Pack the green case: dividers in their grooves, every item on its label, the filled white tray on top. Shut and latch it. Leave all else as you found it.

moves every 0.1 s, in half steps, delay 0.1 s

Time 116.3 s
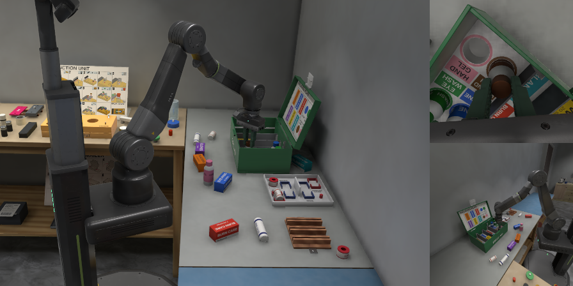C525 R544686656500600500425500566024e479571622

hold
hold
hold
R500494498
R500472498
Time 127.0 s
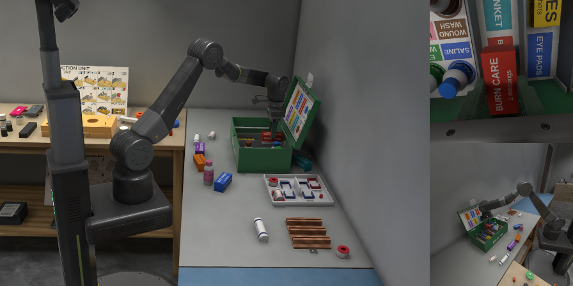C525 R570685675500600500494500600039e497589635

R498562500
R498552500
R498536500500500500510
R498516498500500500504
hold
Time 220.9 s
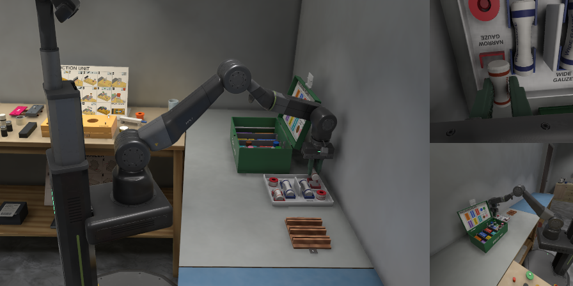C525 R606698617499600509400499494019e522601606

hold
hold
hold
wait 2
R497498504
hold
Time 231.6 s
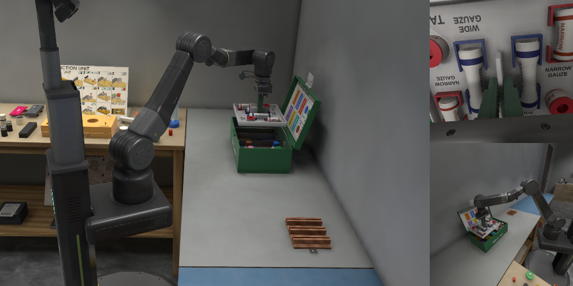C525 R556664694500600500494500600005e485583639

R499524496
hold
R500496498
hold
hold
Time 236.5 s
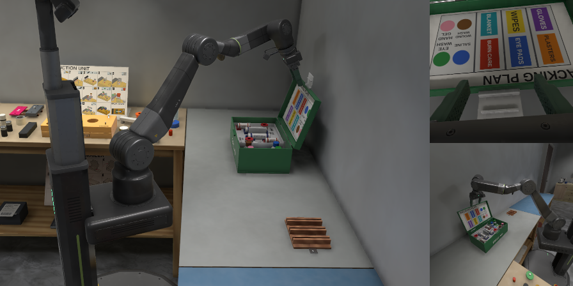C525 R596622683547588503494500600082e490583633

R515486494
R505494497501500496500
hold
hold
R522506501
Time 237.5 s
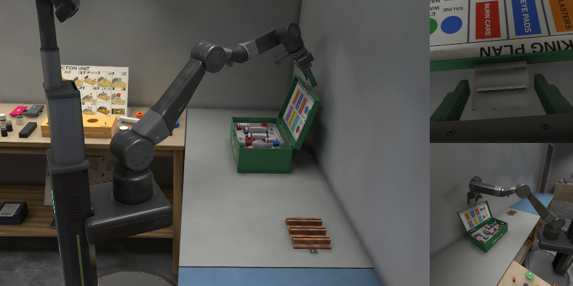C525 R609625683553585503494500600082e499592636

hold
R496498497500502500497
hold
hold
hold
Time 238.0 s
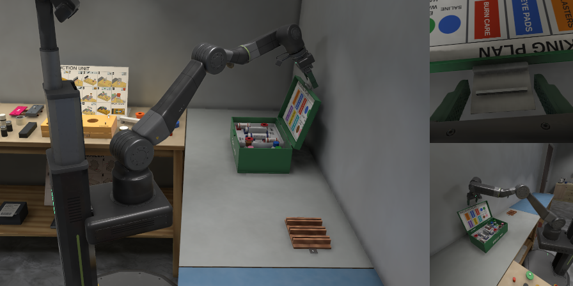C525 R609625683553585503495500600082e499592636

R498498498500500500497
hold
R498498498500500500497
hold
R498498498500500498497
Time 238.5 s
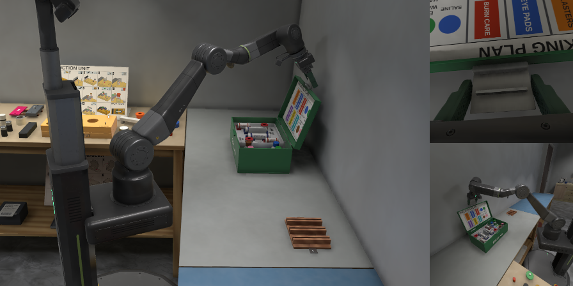C525 R609625683553585503495500600074e499592636

hold
R498498498500500500497
hold
R498498498500500500497
hold
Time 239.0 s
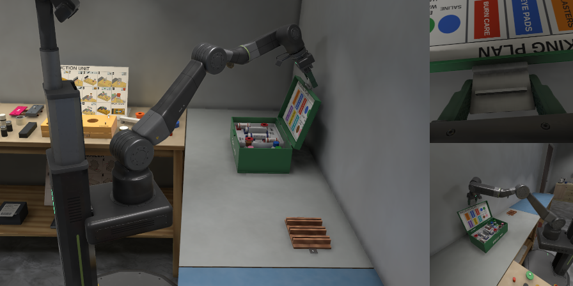C525 R609625683553585503495500600067e499592636

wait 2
R470492496501500504500
R440484493501500508500
R412482491498500512500
R398488491500500514500
R390496492500500516500
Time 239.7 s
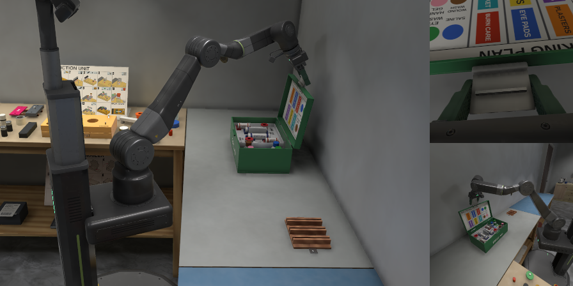C525 R596622682548588503495500600067e488580631

R388502492500500516500
R392510492500500516500
R392518492500500516500
R394528493500500516500
R396534493500500516500
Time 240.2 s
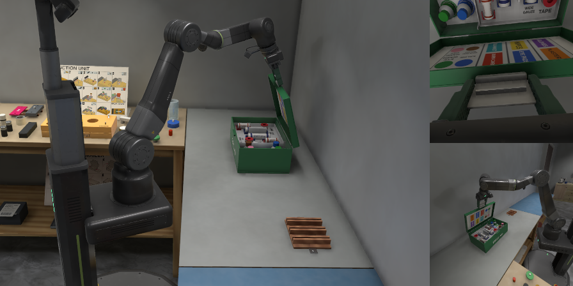C525 R570625681537593502494500600067e474569624

R400542493500500516500
R404548492500500514500
R408556493500500516500
R412562493498500516500
R418568494498500516500
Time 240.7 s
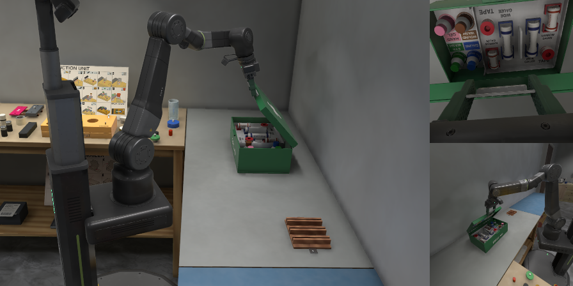C525 R542640679524597502494500600067e460562617

R424574495500500516500
R432578496500500516500
R438582495498500516500
R448586496498500514500
R456582498498500514500
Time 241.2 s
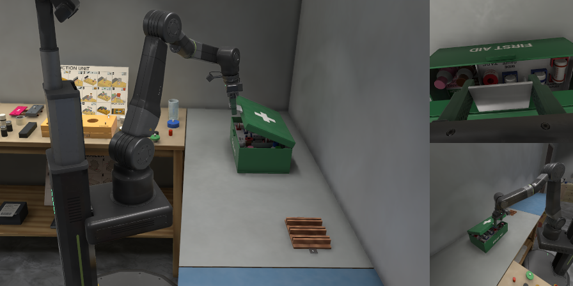C525 R526660678512599501494500600067e459562618

R468568497498500512500
R478552499499500510500
R484542500
R488536498499502506500
R490524499
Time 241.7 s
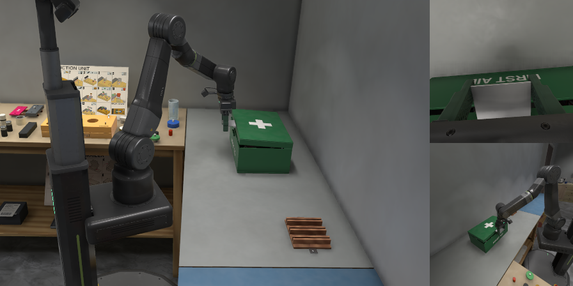C525 R519677678504600500494500600067e462565624

R494512499499500504500
R494504499
R496506499
R496506499
R496506499
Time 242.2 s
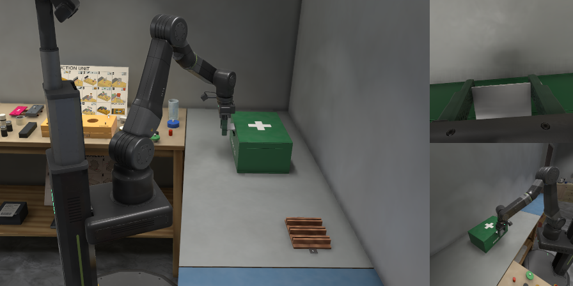C525 R518681678502600500494500600067e463566626

R496506499
R496506499
R496508499500502502500
R498508500
R498508500
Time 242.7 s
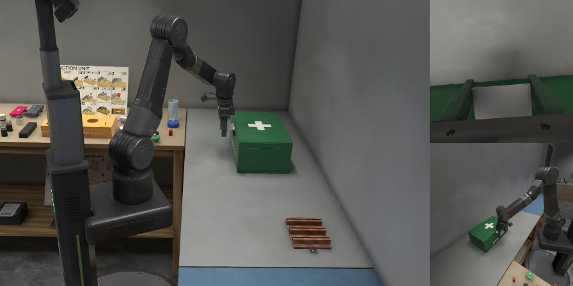C525 R517683678502600500494500600067e464567627

R498506500500500502500
R496508499
R496508499498502502509
hold
hold
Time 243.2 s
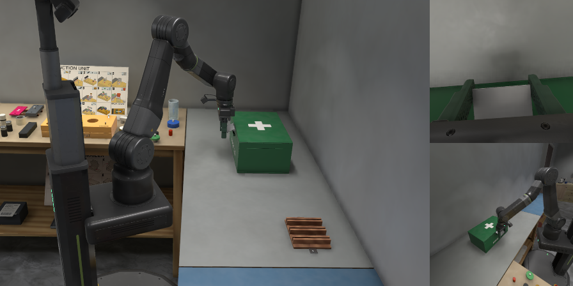C525 R517684678501600500494500600067e465567628

hold
hold
hold
hold
hold
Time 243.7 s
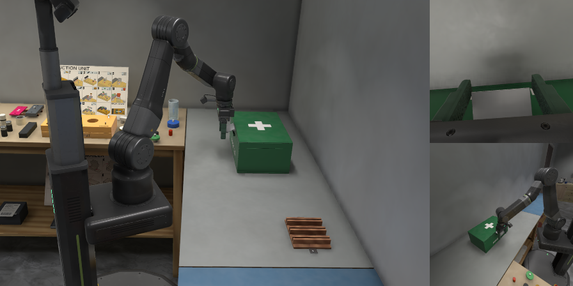C525 R517685678500600499494501600076e465568628

hold
hold
hold
R502500498
hold
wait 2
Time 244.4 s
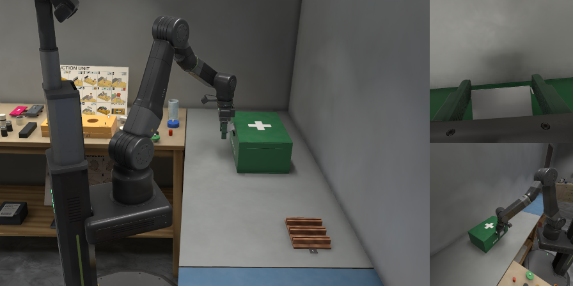C525 R517685678500600500494501600076e465568629

R498470498
R498444498502500500460
R498438498502500500460
R500452498500500500460
R500478498
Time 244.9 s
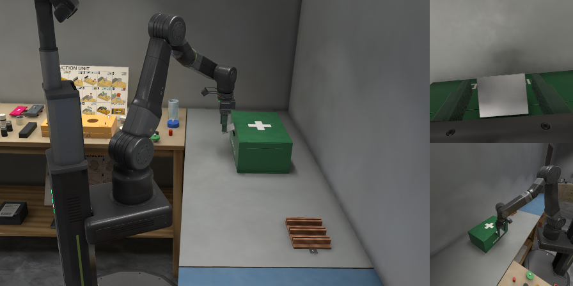C525 R517675678500600500494500600076e462565624

R498506498
R498524498500500500467
R500532500
R504538499
R510538499
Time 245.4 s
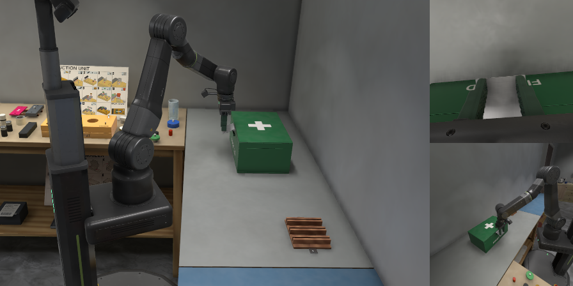C525 R518680678500600500494500600036e464566626

R516532498500500498500
R518526499501500494500
R518518499501500494500
R518514499501500494500
R520510499
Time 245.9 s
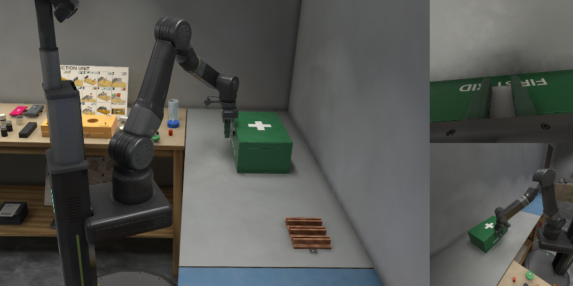C525 R522686678503600500494500600024e467569629

R518506499500500498500
R512502498500500498500
hold
hold
R490482499
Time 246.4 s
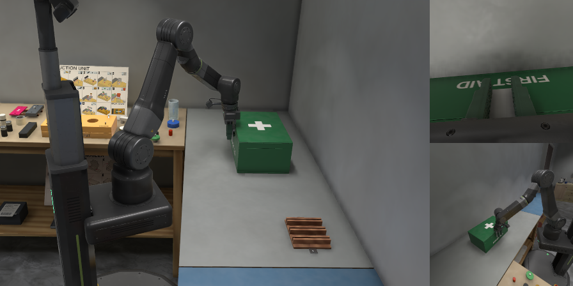C525 R524688678504600500494500600024e469570631

R476464498500500498540
R470438496500500500540
R478414497500500502540
R488402498499500504540
R494406497499500506540
